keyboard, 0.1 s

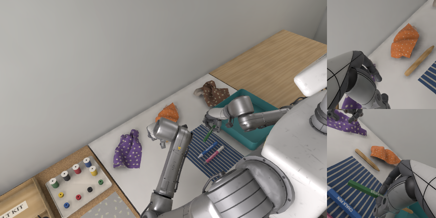R 190 897 764, 0 100 0, -78 0 63, 0, tips 18 40 123, 19 62 123, 7 48 69, -11 46 62. L -63 885 691, 0 100 0, 47 0 -88, 16, tips 16 -28 123, 17 -73 123, 7 -47 80, -11 -43 71. Base. Camera 1783, -4 70 71, 100 5 0

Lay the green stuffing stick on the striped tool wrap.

R> a3 f5 s15 e2 L> a10 r1 s1
